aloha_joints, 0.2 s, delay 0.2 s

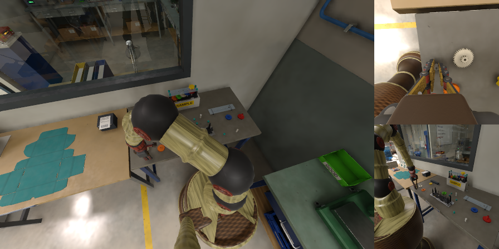R joints -43 16 40 96 0 28 -45, 395 345 24, 0 -1 -100, 100 -3 0, 11. Torso joints 273. Base. Camera 43 175 891, 51 -17 -84, -31 -95 0
[-0.758, 0.278, 0.697, 1.682, -0.007, 0.489, -0.777, 0.08, 0.273, 0.000, 0.000, 0.000]

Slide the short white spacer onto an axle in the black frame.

[-0.751, 0.257, 0.692, 1.695, -0.007, 0.500, -0.784, 0.00, 0.273, 0.000, 0.000, 0.000]
